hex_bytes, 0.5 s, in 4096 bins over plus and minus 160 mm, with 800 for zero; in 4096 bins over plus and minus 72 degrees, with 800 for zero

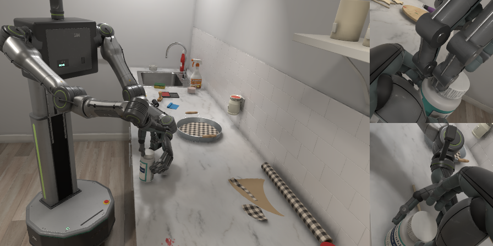R -104 603 1026, 0 100 0, 45 0 89, 64, tips 18 16 148, 28 97 149, 8 98 149, -12 48 78, -25 46 70. L -103 680 1026, -65 50 -57, -66 0 75, 56, tips 17 -17 148, 25 -91 149, 4 -92 150, -15 -87 145, -33 -87 130. Camera 1667, 4 42 91, 100 -8 0

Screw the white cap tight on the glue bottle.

8018058AC8008008006AC8008008008008008008008008008008008008008008008008007FF800800800A31800800800800800800800800800800800800800800800
